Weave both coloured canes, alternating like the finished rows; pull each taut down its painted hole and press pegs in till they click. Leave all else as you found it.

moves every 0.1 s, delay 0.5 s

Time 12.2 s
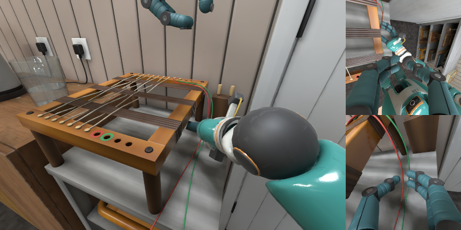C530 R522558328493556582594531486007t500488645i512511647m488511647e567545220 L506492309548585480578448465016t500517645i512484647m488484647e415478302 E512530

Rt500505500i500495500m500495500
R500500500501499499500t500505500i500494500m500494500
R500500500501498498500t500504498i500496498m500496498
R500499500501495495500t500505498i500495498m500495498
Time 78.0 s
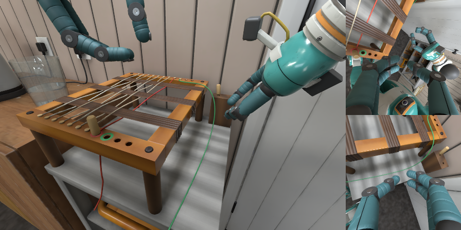C530 R532534315473580554572480566014t500484646i512515646m488515647e610507248 L490500301565576490576436508015t500517645i512484646m488484646e383448281 E512530

R497520508499529516500e475527486 L514494508504512503500
R497518508500526515500 L509497505502507502500
R497513507500519512500e475521487 L504498502501503501500
R498508506500513508500e476518487 L501499501501501500500
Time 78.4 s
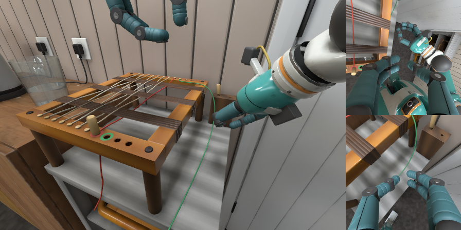C530 R531545319482578560598508518014t500484646i512515646m488515647e599522243 L502495308552584482580445475015t500517645i512484646m488484646e399448294 E512530

R500504503500507504500e484511492
R500502501500503501500
R500501501500501500500
hold
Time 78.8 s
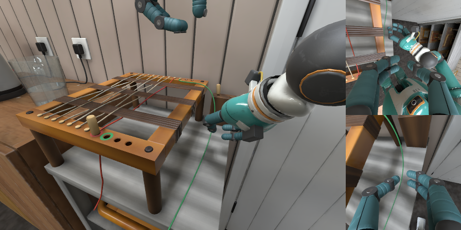C530 R530552322488576564595527485014t500484646i512515646m488515647e589532237 L505493309548586480578448466015t500517645i512484646m488484646e407447298 E512530

R500500500
hold
hold
R499502501
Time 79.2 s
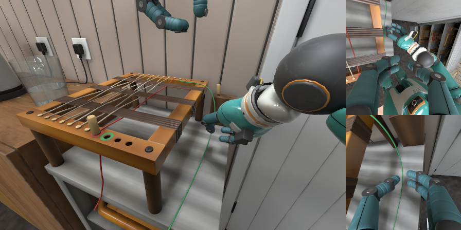C530 R530553323490575565594530481014t500484646i512515646m488515647e584535235 L505493310548586480578448465015t500517645i512484646m488484646e407447298 E512530

R499504502500500501500
R498507503499499502500
R497510505
R497511507499499501500
R496511508
R497510508500500501500
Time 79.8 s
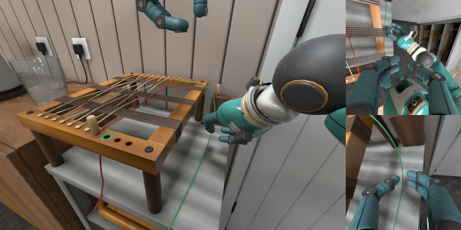C530 R529554323490575565594530481014t500484646i512515646m488515647e584535234 L505493310548586480578448465015t500517645i512484646m488484646e406447298 E512530

R498509507
R499507505
R500504503
R500502502
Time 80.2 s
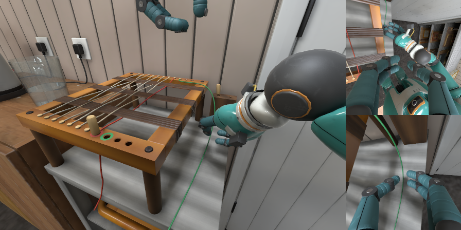C530 R528558326487576564593531481014t500484646i512515646m488515647e583536235 L505493310548586480578448465015t500517645i512484646m488484646e406447298 E512530

hold
hold
hold
Rt500505500i500496500m500495500
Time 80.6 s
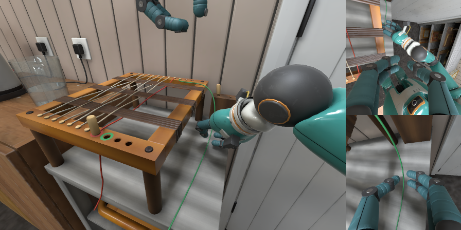C530 R527562328487576564593532481014t500484646i512515646m488515647e581536235 L505493310548586480578448465015t500517645i512484646m488484646e406447298 E512530

hold
Rt500506500i500496501m500495500
Rt500506500i500496500m500495500
Rt500505500i500495500m500495500
Rt500506500i500494500m500494500
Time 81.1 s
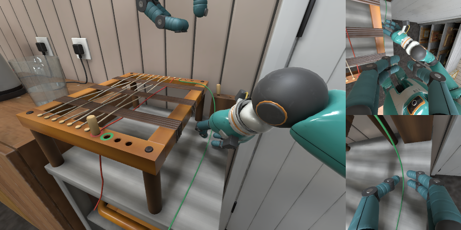C530 R527562329487576564593532482013t500485646i512514646m488515647e581536235 L505493310548586480578448465015t500517645i512484646m488484646e406447298 E512530

Rt500506500i500495500m500494500
Rt500506499i500494499m500494499
R500500500500499499500i500493499m500493499
R500500500500498498500i500497499m500495498
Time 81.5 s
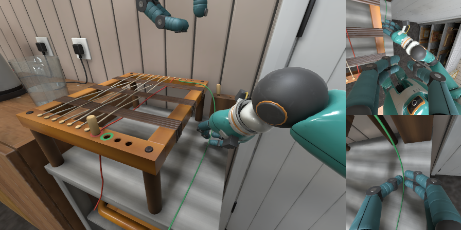C530 R527562329487576564593532482000t500492646i512509647m488509647e581536235 L505493310548586480578448465015t500517645i512484646m488484646e406447298 E512530

R500499500501494495500t500507497i500496498m500494497e508494505
R500498500502488491500i500496498m500494497
R500497500503483487500
R500497499504479484500t500507497
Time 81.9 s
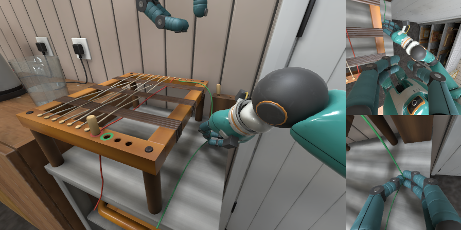C530 R527562329487576564593531482000t500494647i512505648m488506648e581536236 L505493310548586480578448465015t500517645i512484646m488484646e406447298 E512530

R500496499504478483500
R501495500504478484500e519481514
R501491500502480489500
R502484500498484495500
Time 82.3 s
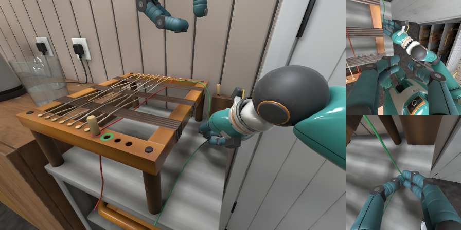C530 R527561329486576564599516502000t500495647i512506647m488506648e586533238 L505494310548586480578448465015t500517645i512484646m488484646e406447298 E512530

R503476500494489503500
R505468501491494510500
R506463502488497515500
R506462502487498516500e513480510
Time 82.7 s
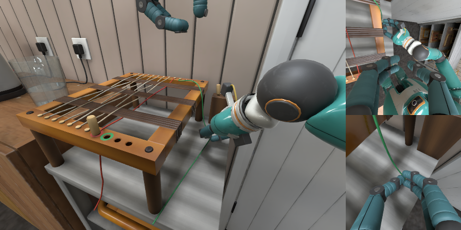C530 R528557329482576562594496533000t500495647i512506647m488505648e594525244 L505494310548586480578448465015t500517645i512484646m488484646e406447298 E512530

R506462502486498516500
R506462501485498515500
R505462502485498514500
R504462504484498514500
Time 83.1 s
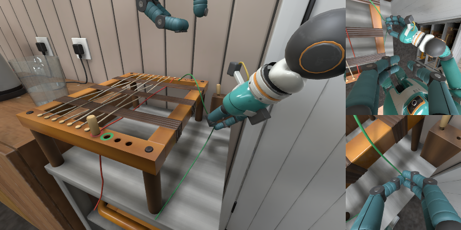C530 R529544329465580549590516540000t500495647i512506647m488505648e599517248 L505493310548586480578448465015t500517645i512484646m488484646e406447298 E512530

R503463505484497514500
R502464505483497513500
R499466507483497512500
R493471510484498511500
